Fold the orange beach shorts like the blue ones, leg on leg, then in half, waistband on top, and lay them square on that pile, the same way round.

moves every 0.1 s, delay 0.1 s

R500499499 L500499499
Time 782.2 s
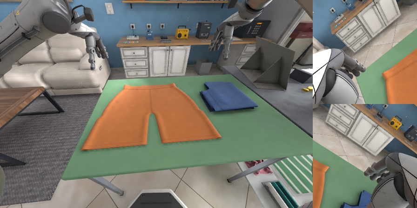C544 R568539375500600500498500600104t509490633i525612635m507613635r489613631e628531302 L437546367500600500502500400104t509510633i525388635m506387635r489387631e371541302

R500497499 L500498499
R500493499e499495502 L500493499e501495501
R499488499e499489502 L499487499e501489501
R499482498e499483501 L499481498e500483501
R500477498e498480502 L500477498e501480501
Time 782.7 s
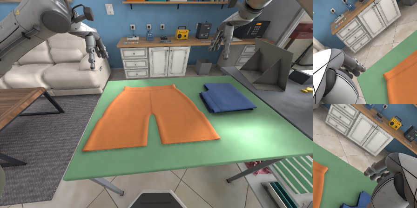C544 R568539375500600500498500600104t509490633i525612635m507613635r489613631e628531302 L437546367500600500502500400104t509510633i525388635m506387635r489387631e371541302

R500473499e497478502 L500474499e502478502
R500477499e498481502 L500477499e502481502
R500480499e498482502 L500480499e501483502
R500481499e499483502 L500481499e501483501
R499479498e499482502 L500480499e501482501
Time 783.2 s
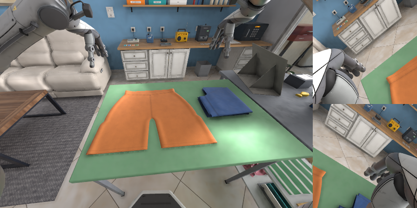C544 R568537375500600500498500600104t509490633i525612635m507613635r489613631e627530302 L437544367500600500502500400104t509510633i525388635m506387635r489387631e371541302

R499478498e498480502 L500478498e501481502
R500479499e499481502 L500479498e501481501
R500479499e499481502 L500479499e501481501
R500478499e499480502 L500478499e501480501
R500478499e499479502 L500478499e501480501
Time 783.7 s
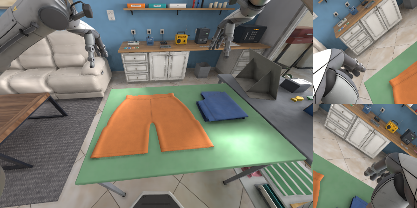C544 R568537374500600500498500600104t509490633i525612635m507613635r489613631e627531302 L437544367500600500502500400104t509510633i525388635m506387635r489387631e371541302

R500477498e499479501 L499477499e501479501
R500480498e499481501 L499480499e501482501
R500481499e498483502 L500481498e501483502
R499480499e498482502 L500480499e501483502
R499481499e499483502 L500481499e501483502
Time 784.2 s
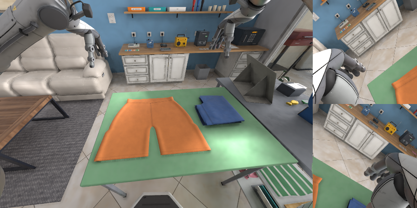C544 R568537374500600500498500600104t509490633i525612635m507613635r489613631e627530302 L437544367500600500502500400104t509510633i525388635m506387635r489387631e371541302

R500481498e500482502 L500482498e500482501
R500483498e501482501 L500484498e499482500
R500488499e500487501 L500488499e500488501
R500495499 L500494499
hold
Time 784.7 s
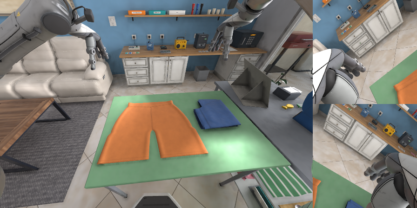C544 R568540374500600500498500600104t509490633i525612635m507613635r489613631e628531302 L437546367500600500502500400104t509510633i525388635m506387635r489387631e371541302

hold
hold
hold
hold
B499496504
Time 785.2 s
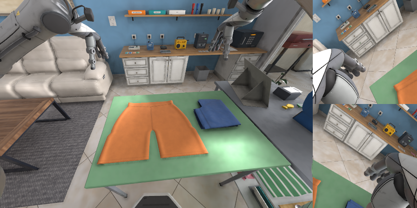C544 R568539374500600500498500600104t509490633i525612635m507613635r489613631e628531301 L437546367500600500502500400104t509510633i525388635m506387635r489387631e371541301

B499487510
B498476518
B497467526
L505498498 B496458533
B496450539
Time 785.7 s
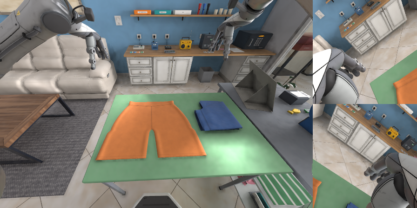C544 R568539374500600500498500600104t509490633i525612635m507613635r489613631e628531300 L437546367500600500502500400104t509510633i525388635m506387635r489387631e371541303

B496443545
B496438550
B495434553
B495432554
B495430555
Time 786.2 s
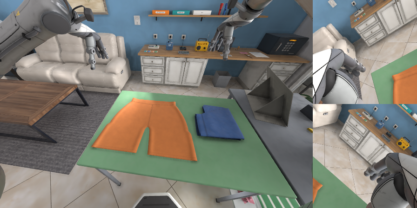C544 R568539374500600500498500600104t509490633i525612635m507613635r489613631e626531299 L437546367500600500502500400104t509510633i525388635m506387635r489387631e369541304

B496431555
B496433553
B496437549
B495443545
B496450540
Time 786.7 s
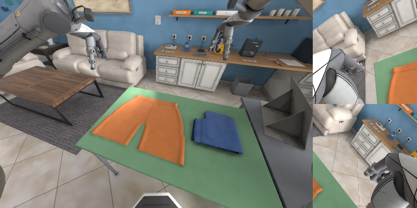C544 R568540375500600500498500600104t509490633i525612635m507613635r489613631e625531300 L437546367500600500502500400104t509510633i525388635m506387635r489387631e369541304

B496457534
B497466527
B498476519
B499486511
hold
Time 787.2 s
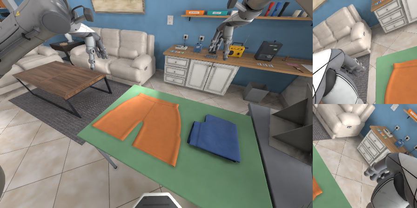C544 R567540375500600500498500600104t509490633i525612635m507613635r489613631e626531301 L436546367500600500502500400104t509510633i525388635m506387635r489387631e369541302

hold
hold
hold
hold
hold
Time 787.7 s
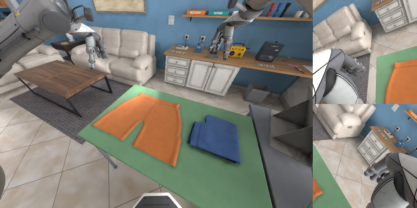C544 R568539374500600500498500600104t509490633i525612635m507613635r489613631e628531302 L437546367500600500502500400104t509510633i525388635m506387635r489387631e371541301

hold
hold
hold
R499500499500500501500
R496502500500501503500
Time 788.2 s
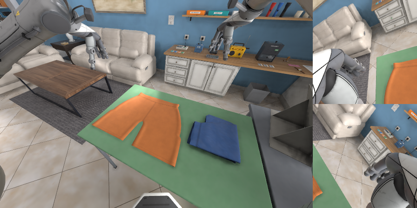C544 R568539374500600500498500600104t509490633i525612635m507613635r489613631e628531301 L437546367500600500502500400104t509510633i525388635m506387635r489387631e371541301

R491505501499501506500
R484509502499502510500e499506503
R478513503498503514500e500507502
R474515503497505519500e500511503
R469516503495506523500e499516505
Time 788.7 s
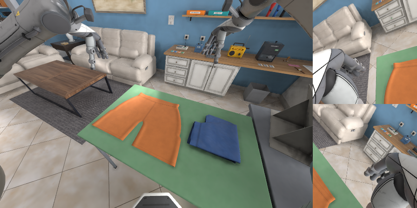C544 R559544376483598498502502600104t509490633i525612635m507613635r489613631e628533302 L437546367500600500502500400104t509510633i525388635m506387635r489387631e371541301

R465517503493508527500e499517505
R462517504490510532500e500521504
R461515504486513536500e501523503
R461514504482516539500e500524503
R464511506478519542500e500525502
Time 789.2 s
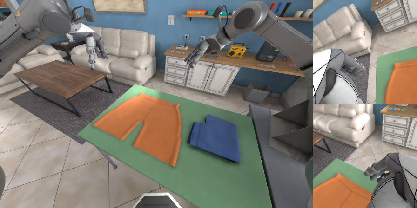C544 R537552378432573489513526596104t509490633i525612635m506613635r489613631e628542304 L437546367500600500502500400104t509510633i525388635m506387635r489387631e371541301

R469509510474522545500e502530501
R476506515469525548500e500532501
R484506519464527551500e501535498
R494508524459528553500e500537497
R504508528454529556500e499536497
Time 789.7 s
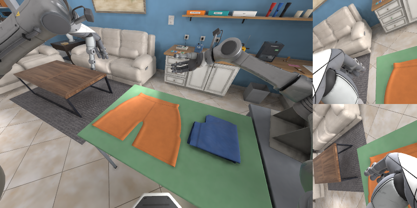C544 R523553387401494510501581559104t509490633i525612635m506613635r489613631e629556304 L437546367500600500502500400104t509510633i525388635m506387635r489387631e371541301

R512507530450528560500e498539495
R518506528445526565500e496541495
R519501523443521568500e493540496
R517496515445515567500
R514492509448509564500
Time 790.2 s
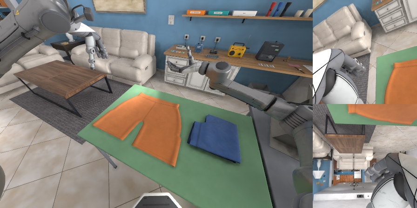C544 R532553404461455581418557493104t509490633i525612635m506613635r489613631e628574301 L437546367500600500502500400104t509510633i525388635m506387635r489387631e371541301

R512492506452505560500
R510497508455504554500
R509507513458504545500e484521505
R508518518459505536500e484514508
R506531521460506525500e486503512
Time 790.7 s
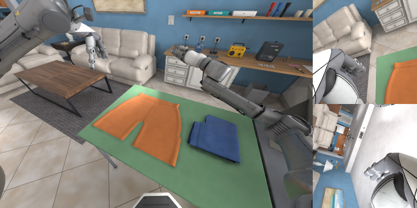C544 R539557412488517598410456496104t509490633i525612635m506613635r489613631e622587301 L437546367500600500502500400104t509510633i525388635m506387635r489387631e371541301

R505539522462508515500e488492515
R506543519463508508500e488485518
R507544514464507502500e489480518
R507543507467505498500e490477518
R507537500469503496500e490476517
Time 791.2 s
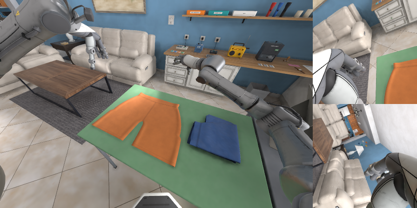C544 R543581421492573567423453542104t509490633i525612635m506613635r489613631e617583308 L437546367500600500502500400104t509510633i525388635m506387635r489387631e371541301

R506531493471501496500e490477515
R504524487474500496500e491476514
R504518484476499496500
R503512483479498497500
R502508484482498498500e491484510
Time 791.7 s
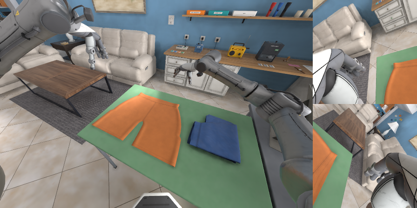C544 R546598414498597525421484558104t509490633i525612635m506613635r489613631e613571315 L437546367500600500502500400104t509510633i525388635m506387635r489387631e371541301

R501505485485498499500e492485509
R501502487488498499500e493487507
R501500489491498499500
R501499492494499500500
R500499495496500500500
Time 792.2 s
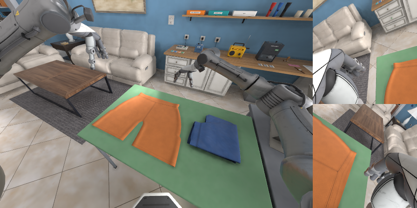C544 R546600407500600502418499557104t509490633i525612635m506613635r489613631e611564318 L437546367500600500502500400104t509510633i525388635m506387635r489387631e371541301

R500499497
hold
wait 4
R500498498
hold
hold
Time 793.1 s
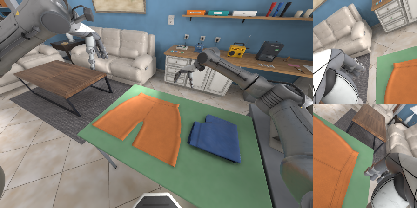C544 R546600406500600500418500558104t509490633i525612635m506613635r489613631e611564318 L437546367500600500502500400104t509510633i525388635m506387635r489387631e371541301

L501499498
R500501499500499500500t501503501i500496501m500496500r500496500 L505501494500503500500t501496501i500504501m500504500r500504500e499496498
R500503499t501507501i500493501m500493500r500493500 L511504490500506500500t501493501i500507501m500507500r500507500e496491494
R500505498t502510501i500490500m500490500r500490500 L514505487500507500500t502490500i500510500m500510500r500510500
R500506498t502511500i500490499m500489500r500489500 L515506486500508500500t502490500i500510500m500511500r500511500
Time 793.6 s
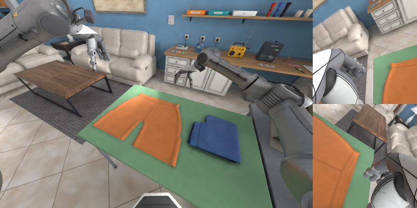C544 R546601406500600500418500557096t509495634i525606636m506608635r489608631e611564318 L440547364500600500496500400095t510504634i525394636m506393635r489392631e370539299

R499507499500499500500t502509499i500491499m500489500r500489500 L517508486500509500500t502490500i500510500m500511500r500511500
R499507500t501509500i500491500m500489500r500489500 L518509485500510499500t502490500i500510500m500511500r500511500
R499508500500499500500t501509500i500490500m500489500r500490500 L519510484500511499500t502490500i500510500m500511500r500511500
R499508499t502510500i500489500m500489500r500490500 L520511482500512500500t502490500i500510500m500510500r500510500
R499508499501499500500t501508500i500495500m500495500r500495500 L522512481500513500500t501497500i500504500m500505500r500505500
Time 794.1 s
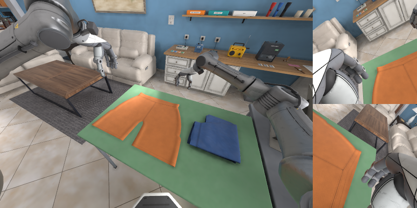C544 R546606406500600499417500556064t512510634i525590635m506590635r489591631e610566318 L449553357500600500478500402063t512489634i525410636m506410635r489410631e370541299

R500509499501498500500t500503500i500496500m500496500r500496500 L523513481500513500500t500497500i500504500m500504500r500503500
R500510499t500499500i500499500m500499500 L523515481499513499500m500501500
R499510499500499500500t500505500i500496500m500497500 L523517480499514499500t500491499i500506499m500503499
R498510499500499500500t500501500i500499500m500499500 L524518480500514500500t500499500i500501500m500501500r500501500e508521510
R498511499500499500500t500503500i500498500 L524519479500515500500t500500501
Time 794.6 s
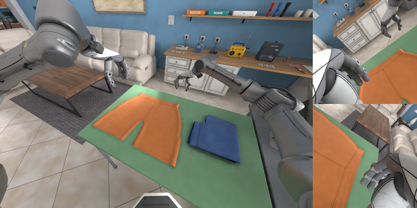C544 R545611406500600500416500554051t513517634i525584635m506584635r489585631e609569318 L461561347500600500455500411049t513481634i525417635m506416635r489414631e371546302

R499511500500499500500t500499500i500501500m500501500 L525520479499515499500t500503500i500498500
R499511500500498500500 L525522479499515499500
R499511499 L525523479500516500500
R499511499 L524523480500516500500
R499509499500499500500 L520519483500513499500
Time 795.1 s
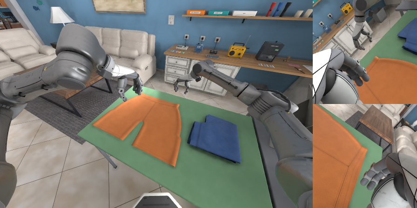C544 R545617407500600500414500552052t513517634i525584635m506585635r489585631e608572318 L475573337499600500431500427052t513483634i525416635m506416635r489415631e376556306

R499507499 L516516487500510500500e515531509
R499506499501499500500 L515514489500509500500e535562515
R500506499 L514514489500509500500e565598515
R500507499500499500500 L513515489500509500500e589609507
R500506499 L513516489499508501500e584585497
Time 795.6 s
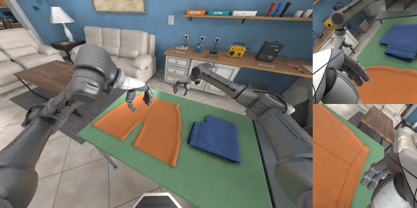C544 R545622407500600500414500550052t513517634i525584635m506585635r489585631e607575318 L483581330501600501419501442052t513483634i525416635m506416635r489415631e392583313

R499506499500499500500 L514516488499508501500e556549492
R499506499 L516518486500511501500e533530490
R498509499500499500500 L519524484500514501500e527528487
R497512499500498500500 L521528482500516501500e527530482
R498512500 L523528480501516501500e519527481
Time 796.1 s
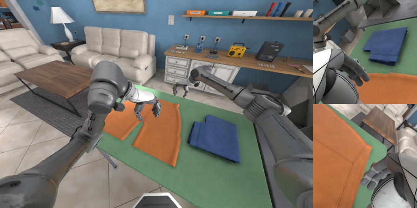C544 R544626407500600500413500548052t513517634i525584635m506585635r489585631e606577318 L492592324500600499408500460052t513483634i525416635m506416635r489415631e420613308

R499512499500499500500 L522528480501516500500e499515486
R499511499 L521528481500516500500e483503493
R497511499501499500500 L519528483500515499500e476496497
R497511500501498500500 L519528484500514499500e477493500
R498511500 L518529484499513499500e485498498
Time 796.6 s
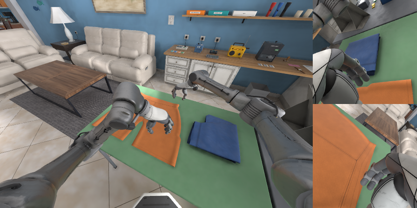C544 R543634408500600500411500546052t513517634i525584635m506585635r489585631e603580318 L504608314499600501401499488052t513483634i525416635m506416635r489415631e420619303

R499509500500499500500 L517529485499513499500
R499509499500499499500 L517530486500512499500
R499509499500499499500 L516530487500511499500
R498509499500499500500 L515530487500511499500
R498508499500499500500 L514529488500511499500
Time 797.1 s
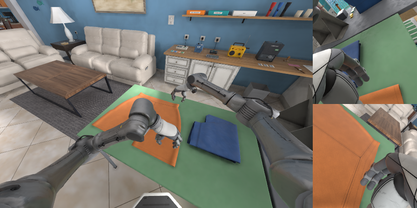C544 R543639408500600500410500544052t513517634i525584635m506585635r489585631e601582319 L513624307500600500401500511052t513483634i525416635m506416635r489415631e418621300

R499508499501499500500 L513528489500510500500
R499507499501499500500 L512527490500509500500
R499507499500499500500 L511525491500508499500e505509490
R498506499 L509523492500508499500e505508491
R498505499500499500500 L508521492500507500500
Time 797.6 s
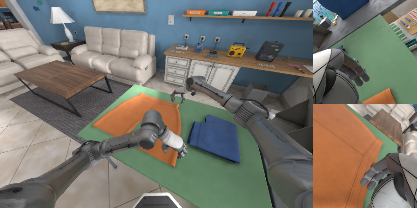C544 R542644408500600500409500543052t513517634i525584635m506585635r489585631e599585319 L520639302500600500404500528052t513483634i525416635m506416635r489415631e421627295

R498504499 L507519492500506500500
R499502499 L505513494500504499500
hold
hold
hold
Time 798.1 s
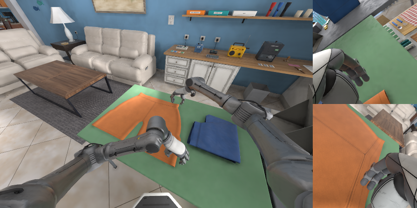C544 R542646408500600500409500542052t513517634i525584635m506585635r489585631e597586319 L523646300500600500407500536052t513483634i525416635m506416635r489415631e423629293

hold
hold
L499498499
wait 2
R499500499 L499500499
R499502499 L499503499
R499505499 L498506499
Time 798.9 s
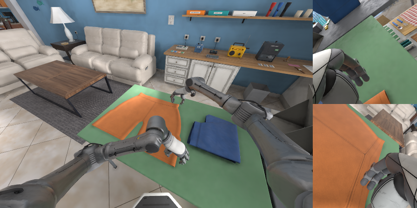C544 R542646408500600500409500542052t513517634i525584635m506585635r489585631e597586319 L523646300500600500406500535052t513483634i525416635m506416635r489415631e423629293

R499509499 L498509500501501500500
R499511499 L498511500
R499511499 L498512500
R499511499e493502502 L497512500
R500510499 L498510500
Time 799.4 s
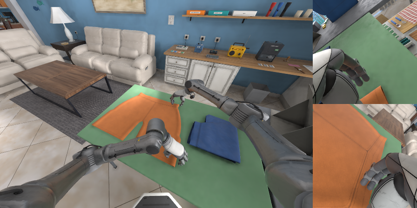C544 R542651409500600500409500542052t513517634i525584635m506585635r489585631e595588319 L523651300500600500407500536052t513483634i525416635m506416635r489415631e421630291

R500507499 L498508500
R499503499
L499501499
hold
hold
hold
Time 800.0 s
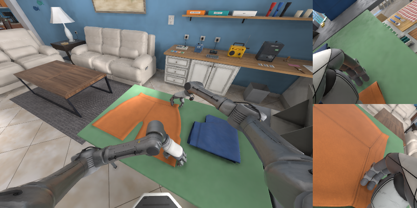C544 R542655409500600500409500542052t513517634i525584635m506585635r489585631e594589319 L522655300500600500407500536052t513483634i525416635m506416635r489415631e420631289

hold
R500500498
R500501498 L500501499
R499502499 L500502499
R499502499 L499502499
R499502499 L499502499
hold
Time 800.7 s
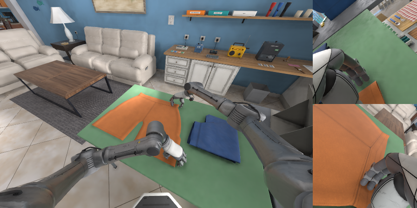C544 R542656409499600500409499542051t513517634i525584635m506584635r489585631e594589320 L522656301500600501407500536052t513483634i525416635m506416635r489415631e420631289

R500502498500500499500 L500501500
L499501500
L499501499
L499502499
Ri500501501m500501501 Lt500500501
Lm500499500
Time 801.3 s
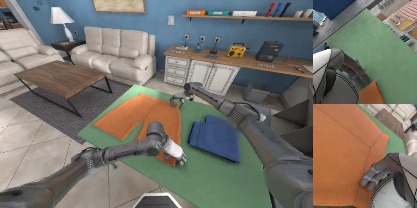C544 R542656409500600501409499542051t513517634i525584635m506584635r489585631e594590320 L522657301500600501407500536052t513483634i525416635m506416635r489415631e420631289

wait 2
R499503499t500502500i500498500m500499500r500498500 Lt500498500i500501500m500502500r500502500
Rt501505500i500494500m500495500r500495500 L499502500t501495500i500505500m500505500r500505500
R498502499i500494500m500495500r500495500 L498502500r500505500
R498502499t501505500i500494500m500495500r500495500 L497502500t501495500i500505500m500505500r500505500
R498502499t501504500i500493499m500495500r500495500 L497502500t501495500i500505500m500505500r500505500
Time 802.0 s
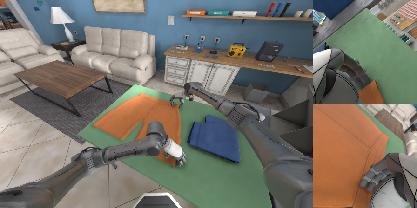C544 R541656410499600501409499542044t514520634i525581636m506581635r489581631e593590320 L522657301500600501407499536046t513481634i525419635m506419635r489419631e420631289

R499502499t501504500i500493499m500495500r500495500 L497502500t501495500m500505500r500505500
R499503499t501504500i500494500m500495500r500495500 L497502500i500505500m500505500r500505500
R499502499t501504500m500495500r500495500 L497502500t501495500i500505500m500505500r500505500
R499502499t501504500i500495500m500496500r500495500 L497502500t501495500i500505500m500505500r500505500
R499503499t501504500i500494500m500495500r500495500 L497502500t501495500i500505500m500505500r500505500
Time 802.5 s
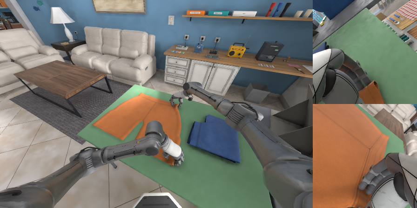C544 R540656410499600501409499542032t514526634i525574636m506574635r489574631e592590321 L521657302500600501407499536034t514476634i525426635m506427635r489426631e419631289

R498503499t501505500i500494500m500495500r500495500 L497502499t501495500i500505500m500505500r500505500
R498503499t501505500i500494500m500495500r500495500 L497502499t501495500i500505500m500505500r500505500
R499503499t501505500i500493500m500495500r500495500 L497502500t501495500i500505500m500505500r500505500
R499503499t501505500i500493500m500495500r500495500 L497502500t501495500i500505500m500505500r500505500
R499503499t501505500i500493499m500495500r500495500 L497502499t501495500i500505500m500505500r500505500
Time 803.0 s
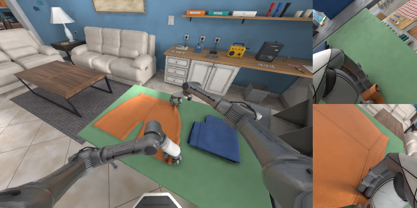C544 R539656411499600501409499542020t515531634i525567636m506568635r489566631e591589321 L519657302500600501407499536021t515471634i525434635m506434635r489434631e418630289

R499503499t501506500i500496499m500495500r500495500 L497503499t501495500i500505500m500505500r500505500
R499503499t501506500i500499499m500495500r500495500 L497502500t501494500i500505500m500506500r500505500
R499502499t501507500m500495500r500495500 L497502500t501494500i500506500m500506500r500506500
R499502499t501507499m500495500r500495500 Lt501494500i500506500m500507499r500506500
R499502499t501507500m500495500r500495500 L498503499t500498500i500508499m500508499r500506500
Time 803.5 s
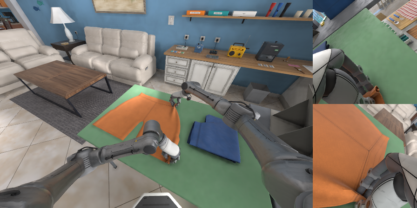C544 R538656411500600500409500542008t516537635i525562635m507561635r489558632e590589322 L518656303500600501407500536010t516466635i525440636m506440637r489442632e416630289

Rt501507500m500499500r500495500 L498503499t500498499i499508498m500508498r500505500
Rm500501500 Lt502481494i497511496m500507496
Rt501507499m500499499r500500499 Lt504467487i496515493m499509494
Rt502518494i499493498m499494498r500502500 L499502499t506457481i494520490m499512493
Rt504531486i498485494m499489496 Lt505459481
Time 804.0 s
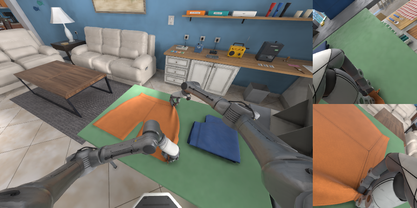C544 R538656411500600500409500542003t517542636i525563635m507560636r489552631e589589322 L518656303500600501407500536002t516464635i526447635m507445636r489448632e416630289

Rt505540478i497479491m499486494 Lt505459481
Rt505539479 Lt506459480i492521489m496514493
Rt505537480 L499503499t506459480i492522489
Rt505536480i493483492 Lt506459480
Rt505536480 Lt506459480
